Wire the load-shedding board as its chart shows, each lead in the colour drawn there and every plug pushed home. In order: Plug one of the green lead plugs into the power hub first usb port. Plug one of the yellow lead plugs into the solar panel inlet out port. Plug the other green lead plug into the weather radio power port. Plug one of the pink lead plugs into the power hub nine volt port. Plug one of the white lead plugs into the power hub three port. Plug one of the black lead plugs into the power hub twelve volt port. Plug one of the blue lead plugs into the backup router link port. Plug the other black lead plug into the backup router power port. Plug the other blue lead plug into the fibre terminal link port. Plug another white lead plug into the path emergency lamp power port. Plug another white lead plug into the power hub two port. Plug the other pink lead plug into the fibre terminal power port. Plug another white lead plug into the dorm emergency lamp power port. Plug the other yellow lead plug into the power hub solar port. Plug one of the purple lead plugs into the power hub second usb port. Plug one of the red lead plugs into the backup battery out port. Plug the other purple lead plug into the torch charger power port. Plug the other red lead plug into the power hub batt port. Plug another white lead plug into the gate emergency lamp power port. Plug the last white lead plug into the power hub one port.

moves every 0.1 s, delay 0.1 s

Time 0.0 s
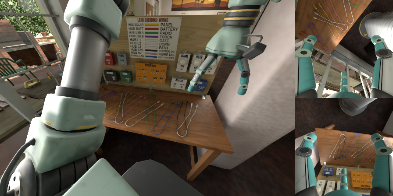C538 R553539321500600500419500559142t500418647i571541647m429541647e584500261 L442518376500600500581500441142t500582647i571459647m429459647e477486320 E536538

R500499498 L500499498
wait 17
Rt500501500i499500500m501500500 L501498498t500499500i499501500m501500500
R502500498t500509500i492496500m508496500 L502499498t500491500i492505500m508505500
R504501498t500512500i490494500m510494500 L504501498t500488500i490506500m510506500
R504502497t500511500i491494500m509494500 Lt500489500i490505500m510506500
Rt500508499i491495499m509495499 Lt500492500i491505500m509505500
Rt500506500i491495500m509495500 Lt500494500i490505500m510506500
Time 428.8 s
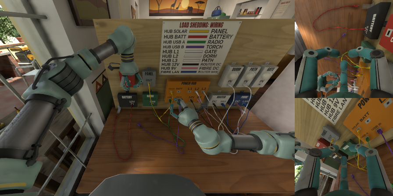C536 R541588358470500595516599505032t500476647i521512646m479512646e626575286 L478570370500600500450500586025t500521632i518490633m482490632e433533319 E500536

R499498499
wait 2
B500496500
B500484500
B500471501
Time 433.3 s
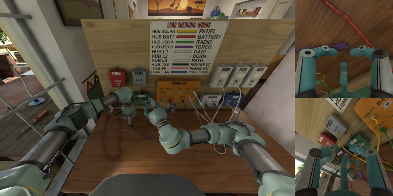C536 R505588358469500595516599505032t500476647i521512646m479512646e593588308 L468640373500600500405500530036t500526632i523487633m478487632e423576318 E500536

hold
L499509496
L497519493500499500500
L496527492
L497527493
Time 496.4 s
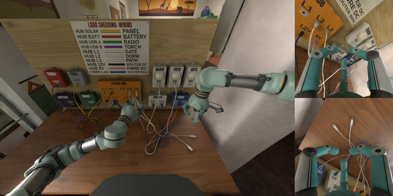C536 R563602342500600500401500489031t500477633i520512633m480511633e616533295 L491587360531500595516402494032t500524647i521488646m479488647e410614292 E500536

R503510485500537500500 L515499488
R502509485500538500500
R502509485500538500500
R503509485500538500500
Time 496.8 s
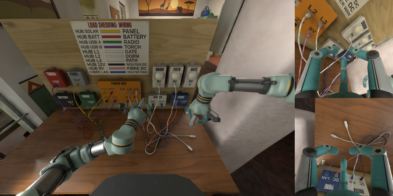C536 R564606338500600500406500533031t500477633i520512633m480511633e617531293 L496587357531500595516402494032t500524647i521488646m479488647e415617293 E500536

R503509486500537500500
R503509485500537500500
R503509485500538500500
R503509485500538500500e505502496
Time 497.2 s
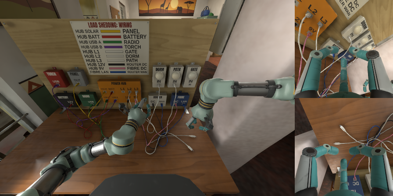C536 R566609334500600500425500567031t500477633i520512633m480511633e619530291 L496587357531500595516402494032t500524647i521488646m479488647e415617293 E500536

R503512485500538500500e505505497
R503517485500537500500e505509498
R503529486500535500500e506521501
R502542488500530500500e505530505
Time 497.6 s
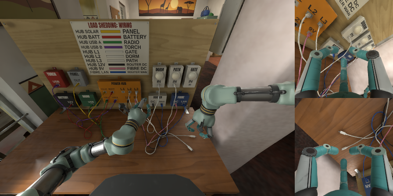C536 R567615328500600500467500594031t500477633i520512633m480511633e621533290 L496587357531500595516402494032t500524647i521488646m479488647e415617293 E500536

R501551492500520500500
R500553495500511500500
R500545497
R499534498
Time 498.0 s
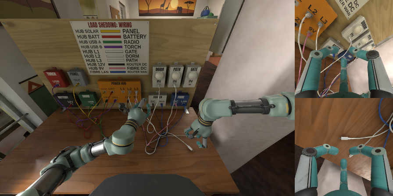C536 R568632326500600499490501599031t500477633i520512633m480511633e621544293 L496586357531500595516402494032t500524647i521488646m479488647e415616293 E500536

R499520499
hold
hold
hold
